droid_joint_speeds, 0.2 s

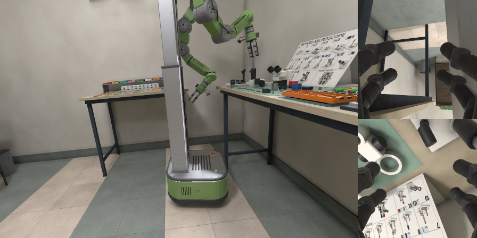R joints -45 13 28 80 106 151 89, 456 110 1039, 20 -5 -98, 38 92 3, 81, tips 18 -49 147, 18 48 147, -18 48 147, -18 -48 147. L joints -9 -42 20 74 144 115 -126, -11 205 731, -67 7 -74, -11 -99 0, 50, tips 18 33 147, 18 -33 147, -18 -33 147, -18 33 147. Torso joints 843. Base. Camera 47 -1208 943, -13 96 -26, 99 11 -8

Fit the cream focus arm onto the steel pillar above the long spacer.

[0.45, -0.26, -0.49, 0.50, 0.28, -0.02, 1.25, 0.20, 0.000, -0.007, 0.000, 0.000, 0.012, -0.004, 0.000, 0.016, 0.001, 0.000, -0.011, 0.001, 0.02, 0.00, 0.00, 0.00, -0.01, 0.00, -0.01, 0.60, 0.000, 0.000, 0.000, 0.000, 0.000, 0.000, 0.000, 0.000, 0.000, 0.000, 0.000, 0.000, 0.000, 0.000, 0.000, 0.00]
